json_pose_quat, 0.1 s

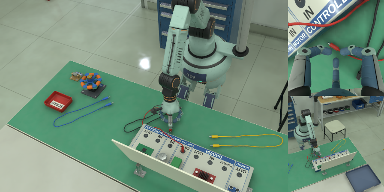R 465 46 28, 24 11 -97, -87 -41 -26, 24, tips 0 -20 132, 17 10 132, -18 10 132. Base. Camera 1199 421 1191, -54 -38 -75, -48 87 -9
{"arm": {"position": [0.465, 0.046, 0.028], "rotation": [0.111, -0.838, 0.530, -0.070], "gripper": 0.024, "thumb": [0.000, -0.020, 0.132], "index": [0.017, 0.010, 0.132], "middle": [-0.018, 0.010, 0.132]}, "base": [0.000, 0.000, 0.000]}

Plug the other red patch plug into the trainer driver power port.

{"arm": {"position": [0.468, 0.044, 0.013], "rotation": [0.111, -0.835, 0.534, -0.071], "thumb": [0.000, -0.021, 0.133], "middle": [-0.017, 0.010, 0.133]}}
